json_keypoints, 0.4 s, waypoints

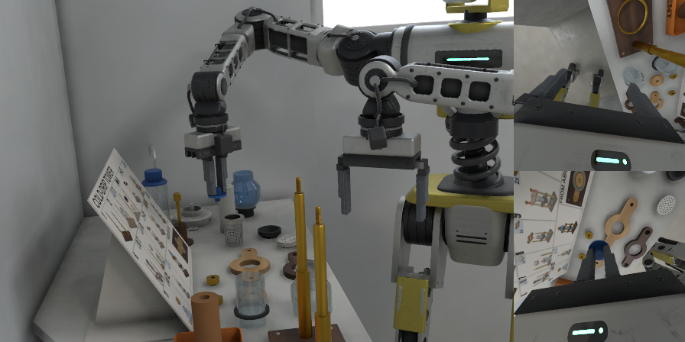R 253 -472 955, 1 0 -100, -94 35 0, 16. L 396 -77 988, 0 0 -100, 0 -100 0, 110. Base. Camera 1346 215 1307, -85 -46 -24, -46 89 -6
{"right": {"points": [252.1, -472.0, 1075.4, 269.8, -478.1, 955.5, 235.7, -465.2, 955.3]}, "left": {"points": [396.4, -76.7, 1108.2, 396.3, -141.7, 988.2, 396.1, -11.7, 988.2]}, "base": [0.0, 0.0, 0.000]}

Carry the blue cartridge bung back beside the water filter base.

{"right": {"points": [118.4, -542.1, 1081.9, 128.1, -545.4, 961.9, 109.4, -538.3, 961.9]}, "left": {"points": [396.2, -76.7, 1108.0, 396.2, -141.7, 988.0, 396.0, -11.7, 988.0]}, "base": [0.0, -0.1, 0.000]}
